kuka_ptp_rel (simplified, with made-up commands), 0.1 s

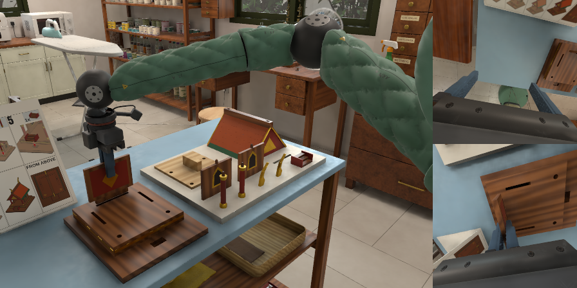R joints 113 21 -114 85 -68 78 -35, 864 -12 121, 0 0 -100, -100 -3 0, 7. L joints 113 54 -94 100 -74 102 -132, 756 326 277, 0 0 -100, 0 -100 0, 110. Torso joints 452. Camera 89 321 548, 68 -61 -41, -67 -74 -1

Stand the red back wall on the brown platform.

R: PTP_REL {A1 -0.23, A2 0.02, A3 -0.08, A4 0.04, A5 -0.20, A6 -0.21, A7 0.04}
R: GRIP(0.0)
